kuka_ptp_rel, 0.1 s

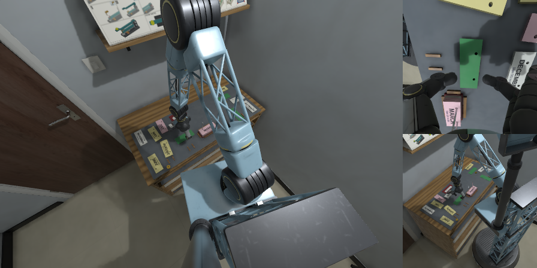R joints -15 41 5 128 -16 12 16, 526 163 873, 0 0 -100, 95 32 0, 53, tips 0 -39 161, 30 125 157, 0 37 164, -30 125 157. Torso joints 601. Base. Camera 4 184 1736, 48 -14 -86, -28 -96 0

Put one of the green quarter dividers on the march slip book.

PTP_REL {A1 -0.51, A2 1.38, A3 -0.56, A4 -0.29, A5 -0.07, A6 -1.19, A7 0.16}
GRIP(52.8)
